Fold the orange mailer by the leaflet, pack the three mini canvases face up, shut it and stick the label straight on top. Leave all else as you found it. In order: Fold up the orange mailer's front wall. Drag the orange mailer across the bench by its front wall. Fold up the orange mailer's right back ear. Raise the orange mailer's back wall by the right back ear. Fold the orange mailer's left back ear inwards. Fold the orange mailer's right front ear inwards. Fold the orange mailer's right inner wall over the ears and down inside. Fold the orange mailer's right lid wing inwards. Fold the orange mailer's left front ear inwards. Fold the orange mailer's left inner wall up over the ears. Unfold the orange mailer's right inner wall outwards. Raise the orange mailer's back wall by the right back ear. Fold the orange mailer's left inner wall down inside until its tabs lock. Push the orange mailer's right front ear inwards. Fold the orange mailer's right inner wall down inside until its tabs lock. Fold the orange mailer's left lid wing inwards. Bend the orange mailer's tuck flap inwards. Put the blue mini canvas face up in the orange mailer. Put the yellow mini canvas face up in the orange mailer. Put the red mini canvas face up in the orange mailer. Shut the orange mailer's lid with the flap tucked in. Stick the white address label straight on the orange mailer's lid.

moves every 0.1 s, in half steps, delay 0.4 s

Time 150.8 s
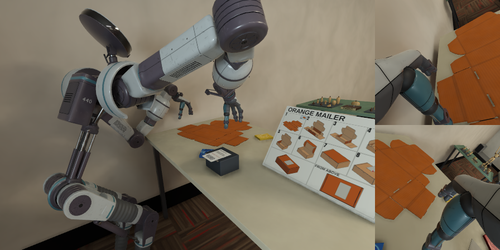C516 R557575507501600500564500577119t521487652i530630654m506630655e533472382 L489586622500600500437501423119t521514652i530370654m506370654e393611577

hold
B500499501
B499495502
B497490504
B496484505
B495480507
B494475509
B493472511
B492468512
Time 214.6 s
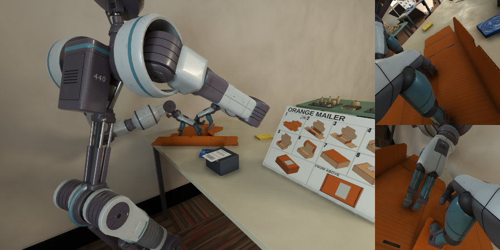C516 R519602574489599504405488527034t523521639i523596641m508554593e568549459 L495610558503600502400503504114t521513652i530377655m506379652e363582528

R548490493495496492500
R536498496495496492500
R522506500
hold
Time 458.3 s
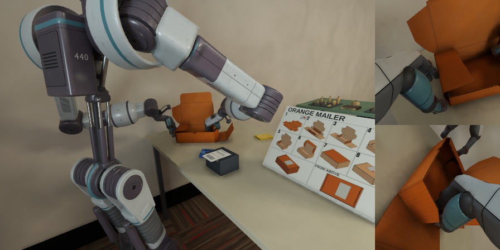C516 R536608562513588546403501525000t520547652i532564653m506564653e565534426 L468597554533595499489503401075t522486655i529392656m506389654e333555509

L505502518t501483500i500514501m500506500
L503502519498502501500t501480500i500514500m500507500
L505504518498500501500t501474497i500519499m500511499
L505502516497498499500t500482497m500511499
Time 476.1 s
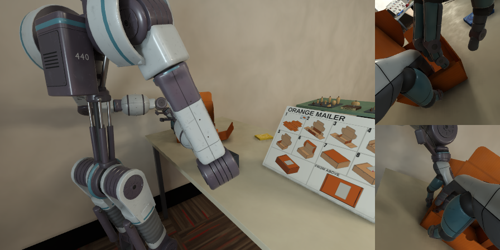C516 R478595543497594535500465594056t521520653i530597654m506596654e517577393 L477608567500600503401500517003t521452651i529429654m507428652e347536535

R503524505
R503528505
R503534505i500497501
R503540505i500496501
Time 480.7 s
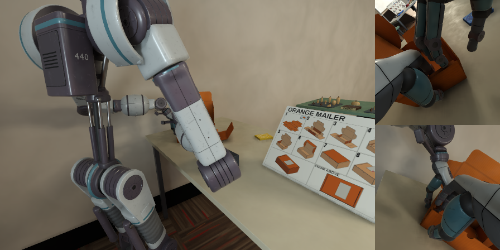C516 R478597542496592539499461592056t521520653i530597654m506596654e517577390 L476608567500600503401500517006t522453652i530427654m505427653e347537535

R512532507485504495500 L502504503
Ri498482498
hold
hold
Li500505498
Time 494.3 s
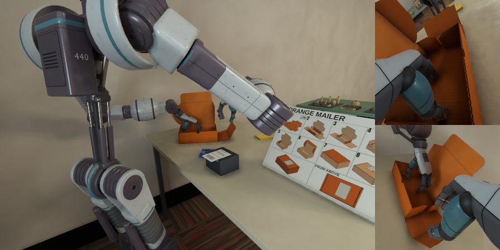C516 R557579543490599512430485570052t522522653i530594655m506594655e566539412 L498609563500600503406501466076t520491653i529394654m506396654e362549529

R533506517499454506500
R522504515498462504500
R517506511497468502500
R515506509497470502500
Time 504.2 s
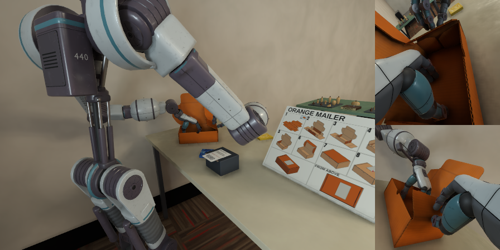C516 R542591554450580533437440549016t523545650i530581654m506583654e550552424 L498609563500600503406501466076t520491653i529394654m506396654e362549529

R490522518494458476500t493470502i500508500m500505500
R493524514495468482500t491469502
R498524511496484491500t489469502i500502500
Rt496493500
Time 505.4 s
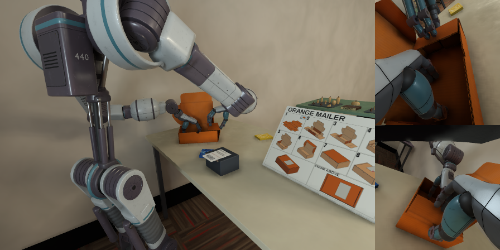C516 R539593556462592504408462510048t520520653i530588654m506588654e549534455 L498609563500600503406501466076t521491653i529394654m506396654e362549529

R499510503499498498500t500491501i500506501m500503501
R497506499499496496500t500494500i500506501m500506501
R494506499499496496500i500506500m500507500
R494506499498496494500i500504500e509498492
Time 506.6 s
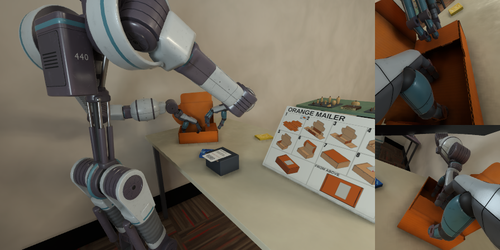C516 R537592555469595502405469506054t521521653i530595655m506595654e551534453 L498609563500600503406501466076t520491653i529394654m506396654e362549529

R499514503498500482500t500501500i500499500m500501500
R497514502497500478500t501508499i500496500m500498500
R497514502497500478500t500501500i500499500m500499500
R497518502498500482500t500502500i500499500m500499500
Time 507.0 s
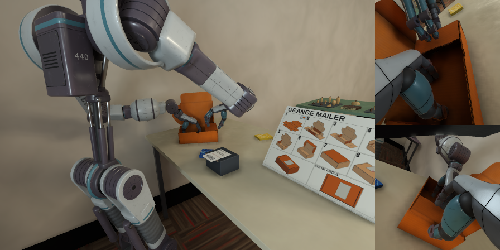C516 R537593555469595502405469506054t521521653i530595655m506595654e551534453 L498609563500600503406501466076t520491653i529394654m506396654e362549529

R501524504500500488500t501507499i500496499m500498500
R501528504500500493500t501513498i500492499m500497500
R501530504498500494500t501512498
R498534504499500491500i500494499m500496499
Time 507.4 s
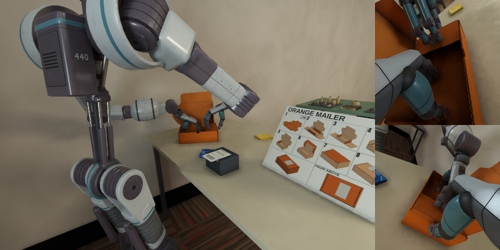C516 R536595555485599501401485506048t521524653i530592655m506594654e553534450 L498609563500600503406501466076t520491653i529394654m506396654e362549529

R496538505498500489500t500504500i500497500
R495540503500500488500t500502500i500500501m500499500
R496538505500500488500t500504499i500501500
R499534506t501515497i500493499m500497500
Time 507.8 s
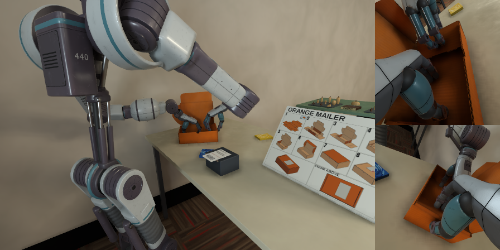C516 R537599555491600500401491506037t522531652i530587654m506591654e552535450 L498609563500600503406501466076t520491653i529394654m506396654e362549529

R502528506t502526493i500485496m500492498
R503522505500500500500t503529492i500485496m500492498
R501516504t503529491i500486496m500491498
R498514504t503526492m500494499
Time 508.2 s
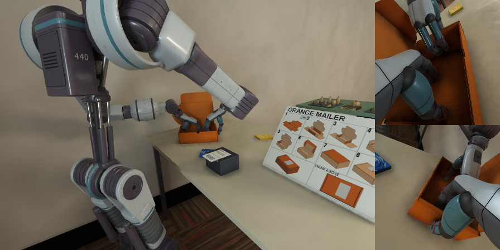C516 R536606555500600500400500506037t522530652i530585654m506590654e551536450 L498609563500600503406501466076t520491653i529394654m506396654e362549529

R494512506i500491497m500494499
R494512506
hold
R494512506 L494544494
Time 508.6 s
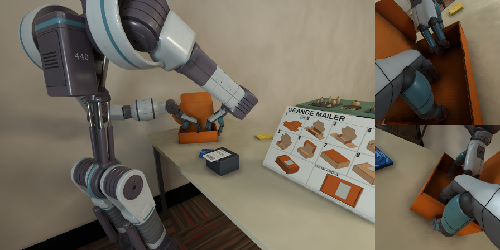C516 R539608554501600500400501507013t522542650i530571651m506579652e551536450 L498609563500600503406501466076t520492653i529395654m506397654e362549529

R494512506i499494498
R494510506
R496510505
R496510505t503522492i500489497m500496500
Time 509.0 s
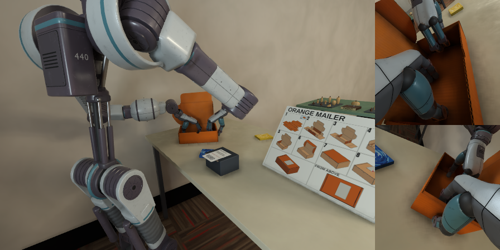C516 R540608554501600500400500507007t522545650i530569650m506575651e551536450 L498609563500600503406501466076t520492653i529395654m506397654e362549529

R497508507
R499508506i500488496
Rt503522492i500487495
R499508506t503523492i499485495m500496499
hold
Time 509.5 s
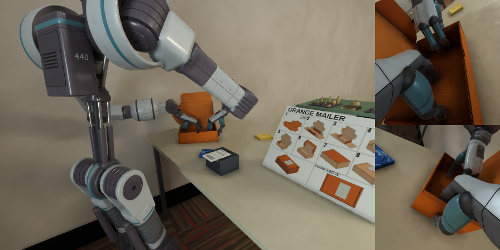C516 R540608554500600500400500507005t522547650i530571651m506573651e551536450 L498609563500600503406501466076t520491653i529394654m506396654e362549529

R501510504
Ri500484494
hold
R502512506
hold
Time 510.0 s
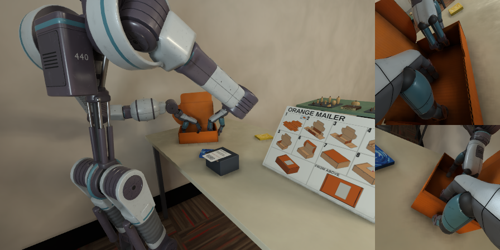C516 R540607554500600500400500507004t522548651i529571653m506573652e551536451 L498609563500600503406501466076t520491653i529394654m506396654e362549529

L493546497
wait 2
R501514504 L498502501t501498500m500498500
L494504494t501499500i501499500m500497500
Ri500485494 L495482492t501502500i501498500m500497500
L493454490500500500500t500500501i500501500m499500500
L497430488503492498500i500501500m500501500
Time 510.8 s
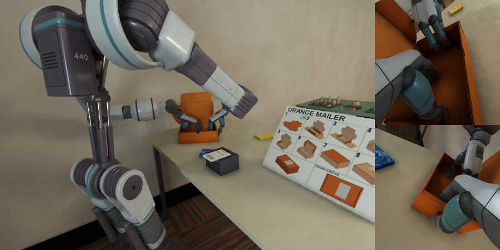C516 R541607554500600500400500507004t522548651i530571653m506573652e551535451 L498609563500600503406501466076t520491653i529394654m506396654e362549529

L499434479504484495500t500499500
L499440469506476494500
L502446463507470493500
L511458452509466492500
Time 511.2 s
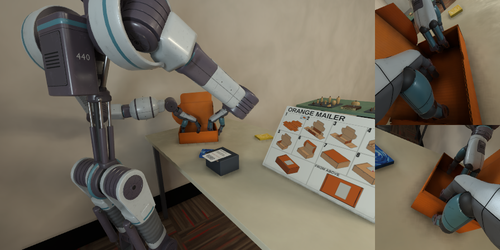C516 R541607555500600500400500507004t522548651i530572653m505573652e552536450 L497604562500600503406501466078t521491653i530393655m506393654e360548530

L522474438511464491500t500498500i500502500m500502500
L529492431511464491500t500495500i500505500m500505500
L534504428511466491500t500495500i500505500e548560435
L534510428511466491500t500495500i500505500m500505500e555558431
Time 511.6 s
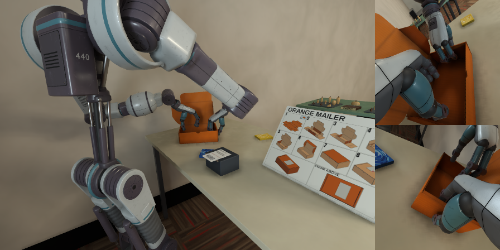C516 R541607555500600500400500507004t522548651i530572653m505573652e551535451 L497589557504600508413508452075t521490653i530394654m506394654e358550527

L537510428512466492500t500496500i500505500m500505500e561558424
L536514427512466492500t500496500m500505500e566556418
L539512429512464490500t500500501i500501500m499500500e571550418
L549516439512464490500t500494500i500504500m500502500
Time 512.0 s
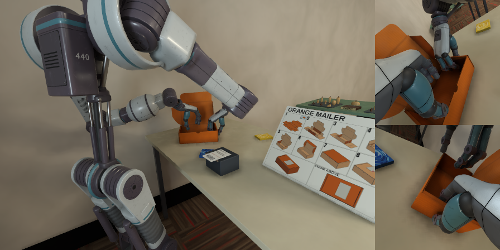C516 R541607555500600500400500507004t522548651i530572653m505573652e551535451 L502585545509598516428518433068t521486653i530398654m506398654e365561516

L560516453511466491500t500499500i500501500m500501500
L567520475512466492500t500498500i500502500
L572522493512466492500i500499500e598508453
L567520507508476495500
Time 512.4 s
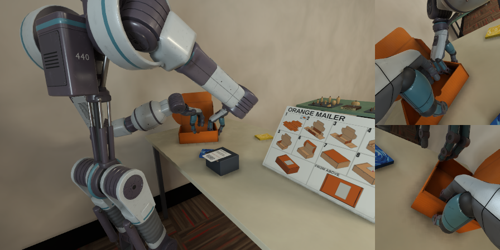C516 R541607555500600500400500507004t522548651i530571653m505573652e551535451 L510586531512596526449528419059t522482653i530403655m506403654e377572500

L558516512505488497500
L541514511502496499500
L529510507
L515506505
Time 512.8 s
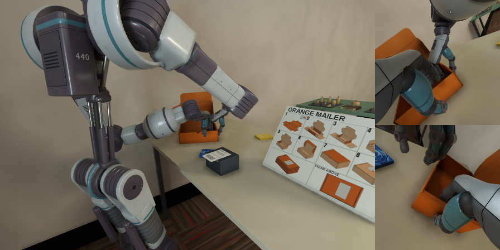C516 R541607555500600500400500507004t522548651i530571653m505573652e551535451 L522589525511593536472537412056t522480653i530405655m506404654e396577487

hold
hold
hold
L504504509500498500500
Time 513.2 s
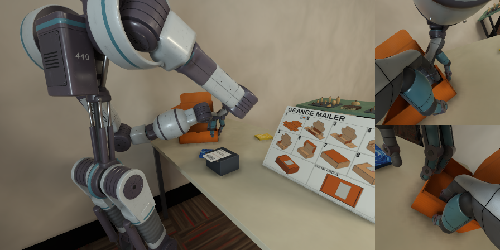C516 R541607555500600500400500507004t522548651i530571653m505573652e551535451 L532591528510592538478540411056t522480654i530404655m506404654e406576485

L509506518
L511506521500498500500
L509510521501498502500
L508512519
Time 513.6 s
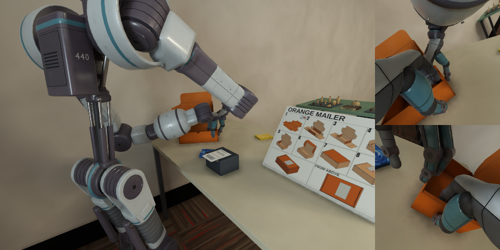C516 R541608555500600500400500507004t522548651i530571653m505573652e551535451 L532591528510592538478540411056t522480654i530404655m506404654e407576485

L505516516502498499500
hold
L501506502
Rt504523491m501495498
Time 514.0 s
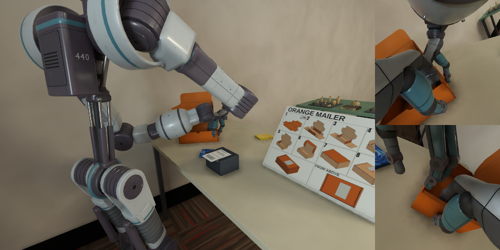C516 R541608555500600500400500507004t522548651i530571653m505573652e551535451 L534592532509592539479540411056t522480654i530404655m506404654e409575486

L501502502
hold
L501508502
L500514500
L500516500
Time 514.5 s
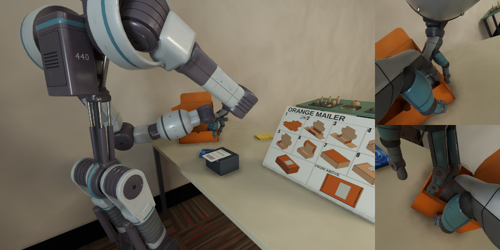C516 R541607555500600500400500507004t522548651i530571653m506573652e551535451 L535594534509591540480541411056t522480654i530404655m506404654e409575486

L500518500
L501522502
L501528504i500502500
L501532504
L499536506i501504501
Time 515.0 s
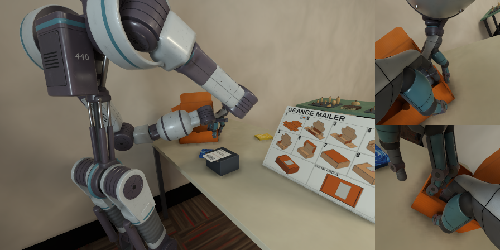C516 R541607555500600500400500507004t522548651i530571653m506573652e551535451 L535595533510591540480541411056t522480654i530403654m506404654e409575486

L500536507i501506501
L499538510
L500540512i502510501
L500540514i502511500
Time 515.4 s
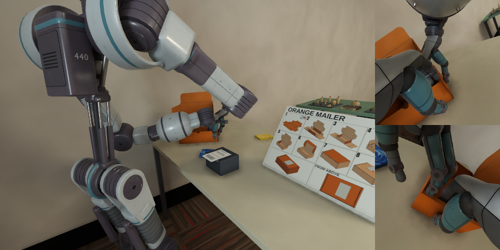C516 R541608555500600500400500507004t522548651i530572653m506573652e551535451 L535596533511590542481544412058t522480654i529400654m506404654e409575485

L500540514488500508500i502513500
L500540514i502515500
Li502516500
Li501517499
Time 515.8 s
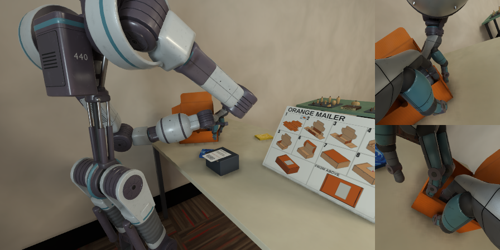C516 R541608555500600500400500507004t521548651i530572653m506573652e551535451 L535597532512589544481546413059t522480654i529397655m506404654e408576484

L500540514i501519499
Li501520499
L499538513i501521499
L499526510i501522499
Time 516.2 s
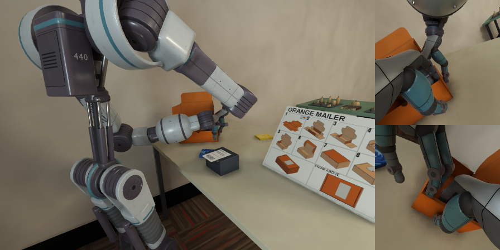C516 R541608555500600501400500507004t521548651i530572653m506573652e551535451 L535597532512588545481547414059t522480654i530397655m506404654e408576484

L497508507i500522498
L493488497i500523497
L487466487i499522497
L477452479e492500503
Rt502517493i499488495m500496498 L468446480i499496500e484500505
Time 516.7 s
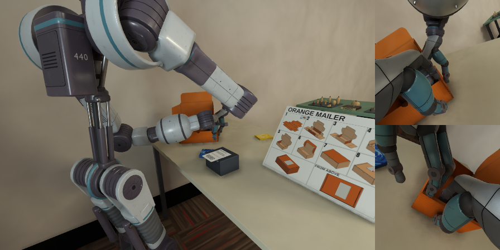C516 R541608555500600500400500507004t521548651i530572653m506573652e551535451 L534596533512588545482547414058t522480654i531399655m506404654e408576484

Rt501506498i500496498m500498499 L457456485498502501500i500485502e468502506
Rt500499500i500499500m500500499 L447468489500506500500i500484502e452504507
Ri501500500m500501500 L440478496501508502500e438504512
Rt500499500 L436488501501508502500i500496500e431502514
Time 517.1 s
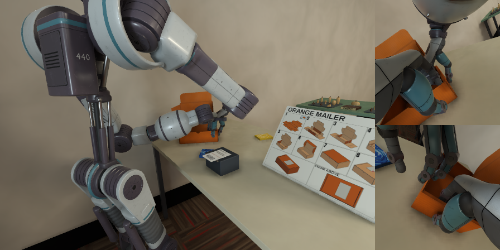C516 R541608555500600500400500507004t522549651i530572653m506574653e551536451 L532590530510591541480542411047t522480654i530421653m506404654e407577484

Ri500501500m500501500 L435492507501508502500e426500518
Rt500498500i500503500m500503500 L433496508503508501500e421498518
Rt500490501i499509500m500507501 L434498509503508501500e419496515
Rt500482502i499514501m500511502 L434498509502508499500t500501500i500499500m500499500e417492516
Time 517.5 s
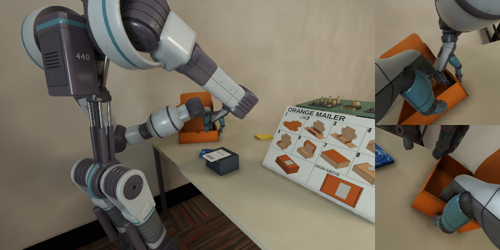C516 R541608555500600500400500506007t522547651i530574654m506575652e551536451 L522582528511591541477542412055t522480654i530405655m506404654e398577486

Rt500481502i499514501m500513502 L434494512502508499500t500505500i500495500m500495500
R499502498m500511501 L433498511501510502500t500508500i500492500m500492500
R501480502500500500500m500506500 L434498512501510502500t500510500i500490500m500490500
R502462503 L435498514502508499500t500511500i500489500m500489500e414476518
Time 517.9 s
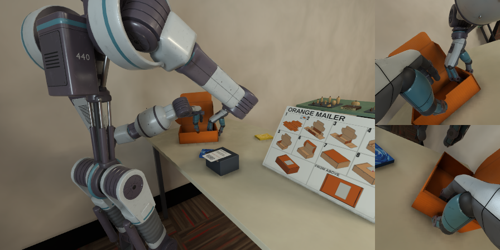C516 R541609555500600500400500506014t521544651i531577653m506578653e551536451 L508579530514590542472545415056t522480654i530404654m506404654e382577490

R501458497t500499500 L434500517502508499500t500509500
R497462492 L435502521503508501500
R497458492 L437502524503508501500
R497454495 L438502526502508499500e413458521
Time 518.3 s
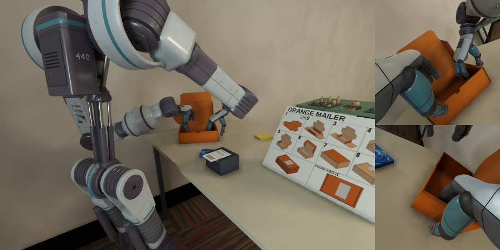C516 R541606555500600500400500507046t521526653i530591655m506592655e552535451 L495577532517589543466546418070t521487654i530397655m506396654e365574493

R496456493 L439504528502510499500e413452524
R494456494500502500500 L439504531502510499500e414448523
R484460498500510500500 L442506531502508499500e418446518
R475462502498516501500 L442504531503508501500
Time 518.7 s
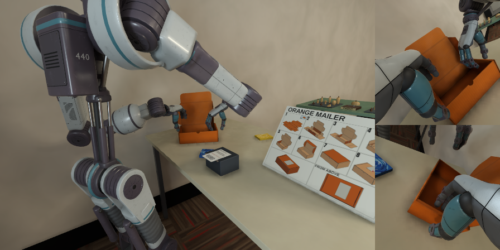C516 R541596555500600501400500507047t521525653i530591655m506592654e555533449 L482576536520588544461548421086t521496654i530389655m506389654e347568497

R465476509499520503500 L444506534503508501500
R457492511499520503500t500498500i500502500m500501500 L446512538502510499500
R452506515498520501500t500494500i500506500m500505500 L456514538503510498500
R455508515500520500500t500491500i500509500m500508500 L466512536503510498500e452450515
